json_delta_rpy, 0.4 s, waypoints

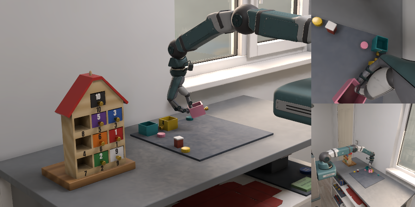R 698 11 97, -30 -52 -80, 39 69 -60, 2, tips 16 37 124, 21 55 126, 4 54 125. Base. Camera -755 1270 638, 77 -58 -26, -61 -79 -3

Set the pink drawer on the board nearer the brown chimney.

{"arm": {"position": {"x": -18.7, "y": 18.2, "z": -6.0}, "rotation": {"roll": -0.1, "pitch": 0.1, "yaw": -38.3}, "grip": 0.00, "thumb": {"thumb_x": 0.0, "thumb_y": 1.3, "thumb_z": -0.4}, "index": {"index_x": -0.1, "index_y": -0.2, "index_z": 0.3}, "middle": {"middle_x": 0.0, "middle_y": -0.5, "middle_z": -0.2}}}
